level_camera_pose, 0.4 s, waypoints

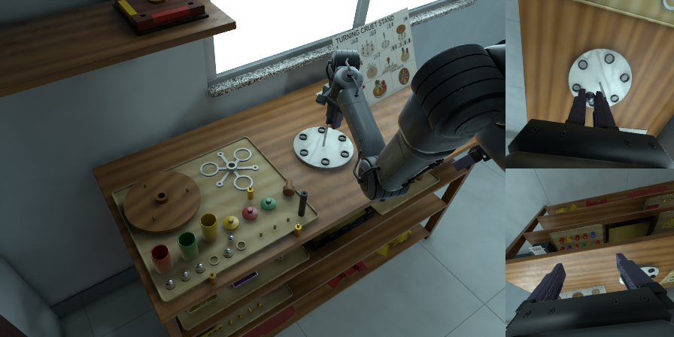R 631 779 768, -23 91 36, -84 0 -54, 94. L 253 765 914, 0 100 0, -55 0 83, 18. Base. Camera 923, 0 73 68, 100 0 0
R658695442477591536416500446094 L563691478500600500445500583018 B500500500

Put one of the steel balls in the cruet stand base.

R658695442477591535416500446094 L577705495500600500453500588000
